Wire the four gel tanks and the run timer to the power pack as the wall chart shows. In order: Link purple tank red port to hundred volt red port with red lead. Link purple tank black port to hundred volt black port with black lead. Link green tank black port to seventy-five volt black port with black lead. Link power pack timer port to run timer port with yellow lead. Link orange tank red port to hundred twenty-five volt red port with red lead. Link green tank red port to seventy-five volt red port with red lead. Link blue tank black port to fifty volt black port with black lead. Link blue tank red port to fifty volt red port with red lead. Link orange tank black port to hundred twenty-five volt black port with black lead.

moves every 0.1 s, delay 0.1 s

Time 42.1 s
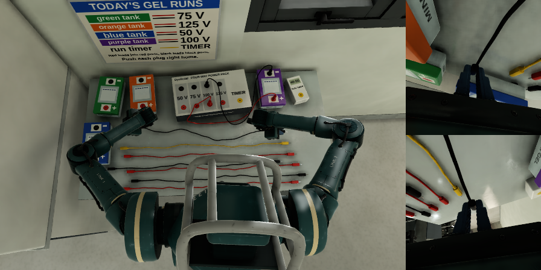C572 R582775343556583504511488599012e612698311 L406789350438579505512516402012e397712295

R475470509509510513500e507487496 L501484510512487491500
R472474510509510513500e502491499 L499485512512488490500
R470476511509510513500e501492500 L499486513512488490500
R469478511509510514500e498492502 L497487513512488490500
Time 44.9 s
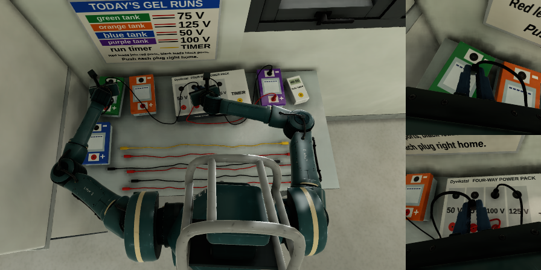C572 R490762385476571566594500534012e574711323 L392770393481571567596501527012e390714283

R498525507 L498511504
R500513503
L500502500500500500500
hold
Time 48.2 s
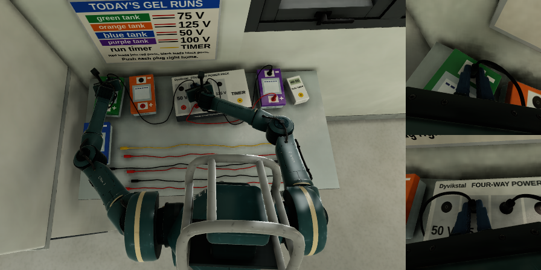C572 R486773396476570568594500534012e563718321 L389780406480569569596500528012e402720296

R501499500500500500509 L501507499
L500508499496500499500
L501508500492500497500
R499501501 L501508500492500497500
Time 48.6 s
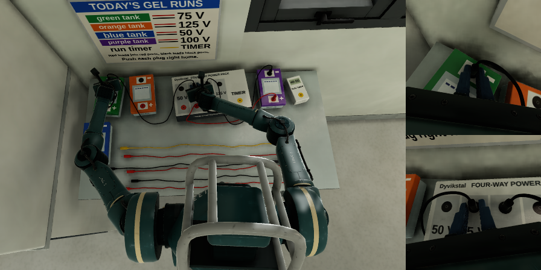C572 R487772396476569568594500534021e563717321 L389780406481572567596500528012e404720297

hold
L501508499501500501500
L501508498506500502500
L500508498508500503500
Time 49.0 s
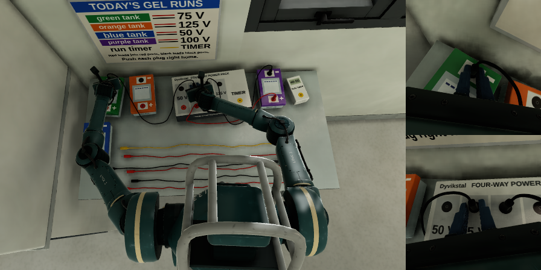C572 R486772396476570568594500534021e563717321 L389780406480570569596500528012e403720296

L501507498507500502500
L501507498505500501500
hold
L501507499496500499500
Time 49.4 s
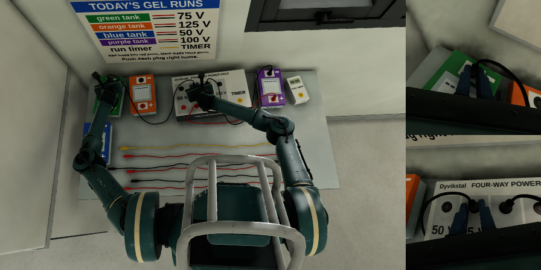C572 R486772396476570568594500534021e563717321 L389780405478563575596500529012e401722293

L501508500491501498500e506491511
L501511500492501498500
L501514499
hold
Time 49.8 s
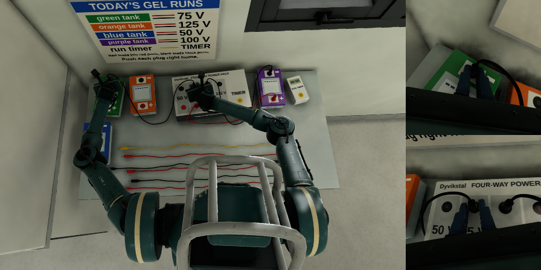C572 R487772395476569568594500534021e563717321 L389780406479567571596500528012e402719296

L501514498497500499500
L501508499
L501503499
L501501499
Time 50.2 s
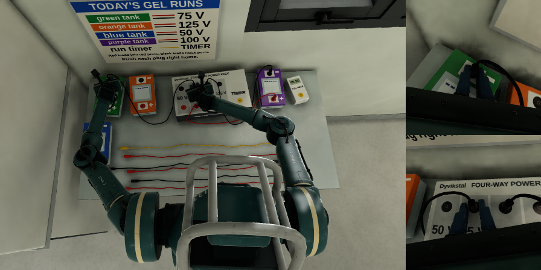C572 R486773396476570568594500534021e563717321 L389780406479568570596500528012e402719296

hold
hold
hold
L501501499499500499510
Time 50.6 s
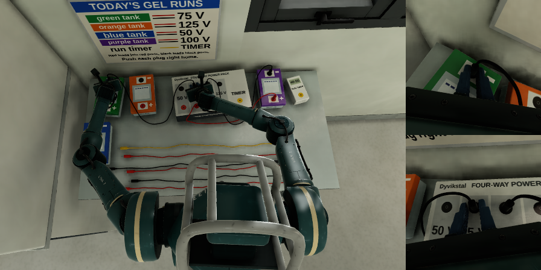C572 R486773396476570568594500534021e563717321 L389780406479569569596500528012e402719296

L501501499499500499509
hold
hold
R501499499 L500499499
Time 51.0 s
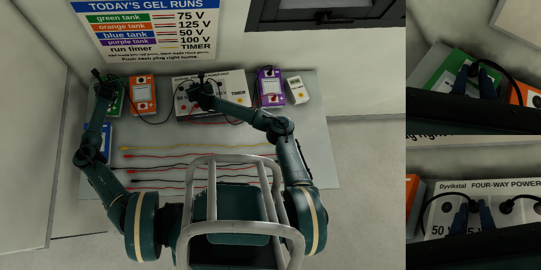C572 R486773396476570568594500534021e563717321 L389781405480570569596500528021e402719296

R503492493 L501493496499501501500
R505482486 L503485491498502502500
R508473479e525485504 L504477486494506504500
R511468475499500500500 L505473482490509507500
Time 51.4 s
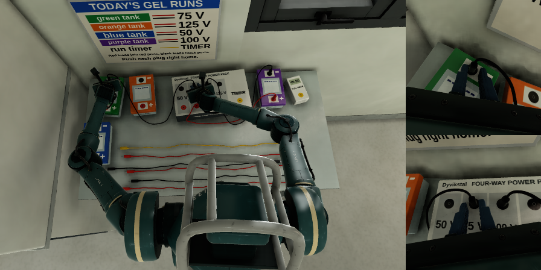C572 R488766390476569568594500534021e569714322 L390775402480572567597504524021e397716293

R513469474498498497500 L506473481488511508500
R514473474496496495500 L506476481487512508500
R518477474494494491500 L505477482487513508500
R521480475492492488500 L505477482487513509500
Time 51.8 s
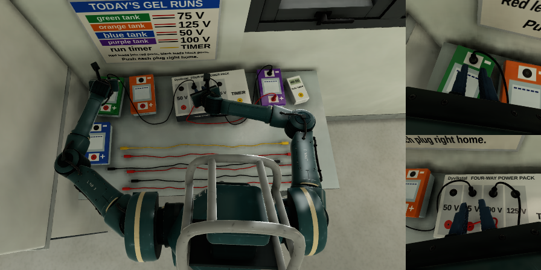C572 R495754379477574563592495539021e579706323 L392765394481580557598519506021e392708289

R525484475491491487500 L506477481487512509500
R529487476490490487500 L506478480487512509500
R532491477490490486500 L506480478487512508500
R534494477491490486500 L506481477487512508500
